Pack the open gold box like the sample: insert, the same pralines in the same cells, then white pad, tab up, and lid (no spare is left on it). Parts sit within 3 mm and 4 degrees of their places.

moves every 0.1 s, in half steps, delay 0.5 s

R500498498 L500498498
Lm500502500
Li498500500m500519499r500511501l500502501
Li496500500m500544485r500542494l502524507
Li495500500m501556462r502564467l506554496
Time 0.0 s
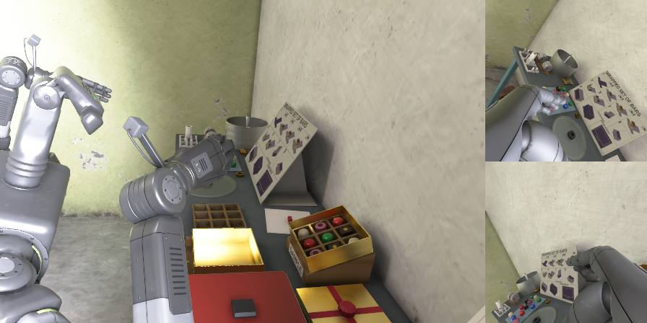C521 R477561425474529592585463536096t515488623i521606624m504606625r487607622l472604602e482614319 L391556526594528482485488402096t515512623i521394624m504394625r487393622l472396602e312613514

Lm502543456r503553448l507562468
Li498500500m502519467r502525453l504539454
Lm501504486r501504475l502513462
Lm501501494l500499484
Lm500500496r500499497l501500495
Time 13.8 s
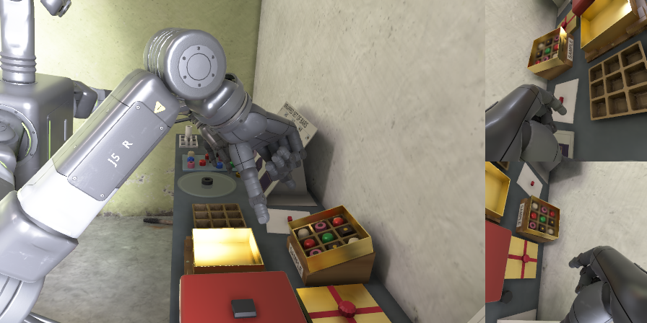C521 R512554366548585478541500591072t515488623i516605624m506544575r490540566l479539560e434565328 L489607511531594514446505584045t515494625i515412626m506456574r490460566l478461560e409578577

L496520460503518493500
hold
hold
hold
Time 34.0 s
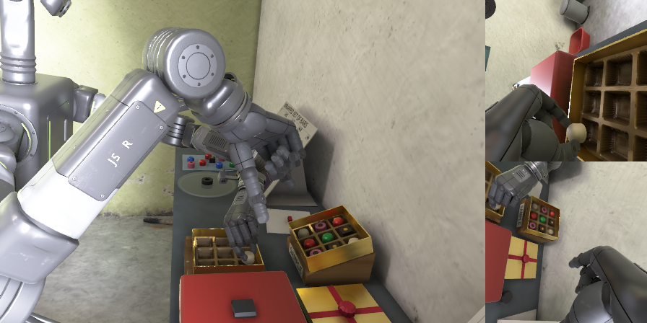C521 R512553366548585479541500591072t515488623i516605624m506544575r490540566l479539560e435565328 L509618427536588470559503581010t515470624i515436625m507455564r490458558l478459553e452575512

L500514502e501498494
L500520502e501498494
L500518502e501498496
L498516502
L498510500
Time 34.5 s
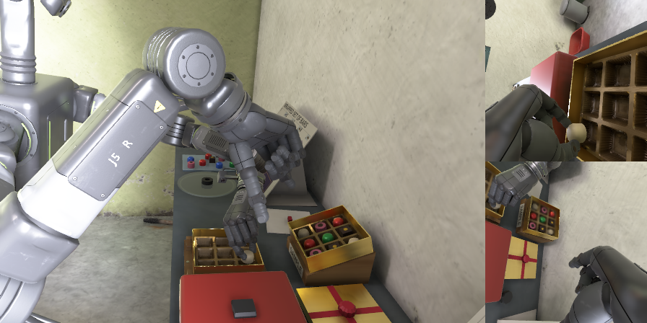C521 R512553367548585479541500591072t515488623i516605624m506544575r490540566l479539560e435565328 L508618428537588470559503581010t515470624i515436625m507455564r490458558l478459553e452576513

hold
hold
hold
L496500503t501495499i501505499
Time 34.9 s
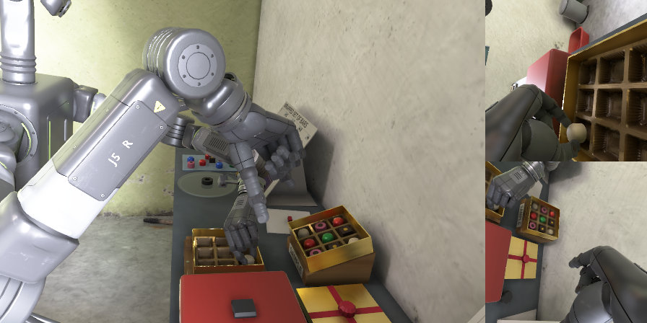C521 R512553366548585479541500591072t515488623i516605624m506544575r490540566l479539560e435565328 L509623428536588470559503581010t515470624i515436625m507455564r490458558l478459553e452576512

L496502503t500498500i500502500
L498502502t500501500i500499500
L498500502t500501500i500499500
Lt500502500i500498500
L496496501t500503500i500497500m500500501r500500501l500500501
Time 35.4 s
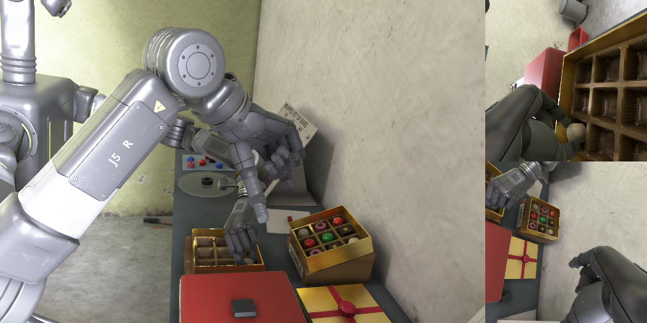C521 R512553367548585479541500591072t515488623i516605624m506544575r490540566l479539560e435565328 L509624428536588470559503581010t515470624i515436625m507455564r490458558l478459553e452576512

L498494500t500503500m500499503r500500502l500500503
L498488502m500500506
L498468502m500500506r501503504l500500503
L497448507500498500500t500501500m500500504r501503504
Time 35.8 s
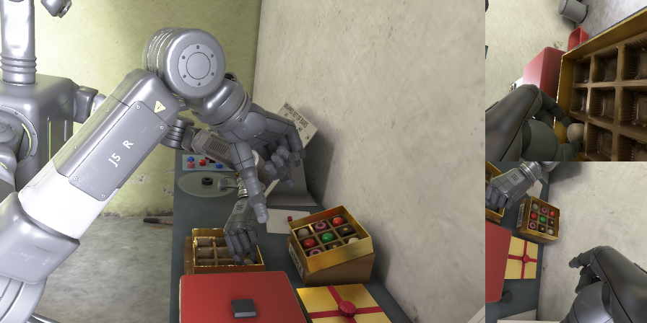C521 R512553367548585479541500591072t515488623i516605624m506544575r490540566l479539560e435565328 L509624428536588470559503581011t515472624i515435625m507455564r490458558l478459553e452577512

L493434528500488500500l500500502
L487434558500476500500m500500502r500499504l501501503e492462585
L482452597500468498500e480466620
L477474625500466498500l501501502e465476633
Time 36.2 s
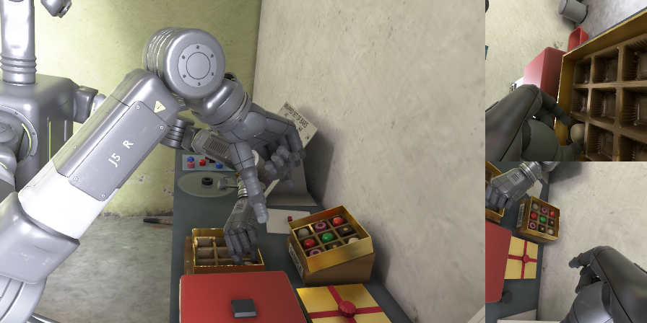C521 R512553366548585479541500591072t515488623i516605624m506544575r490540566l479539560e435565328 L509623428536588470559503581016t515474624i515432625m507455568r490459560l478459555e452576513

L476494637500466500500m500500502e450488632
L476496639500462500500e440486624
L476502637500460500500m499501501e431484615
L476500637500456500500m499501501e423482607
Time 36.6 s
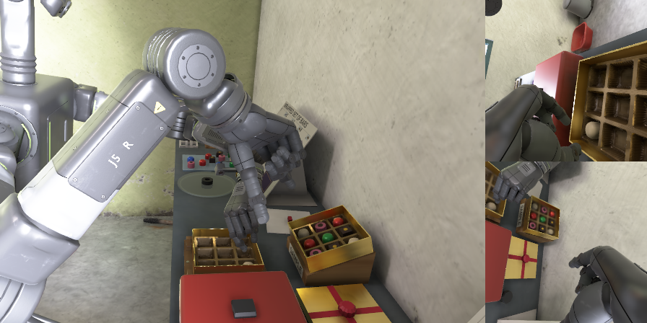C521 R512553366548585479541500591072t515488623i516605624m506544575r490540566l479539560e435565328 L508611435540588475550503587017t515475624i515432625m507455571r491461565l478460558e451568528

L476500639500456500500e419482595
L478500639500454500500e415482586
L478500639502452500500
L478500637502450500500
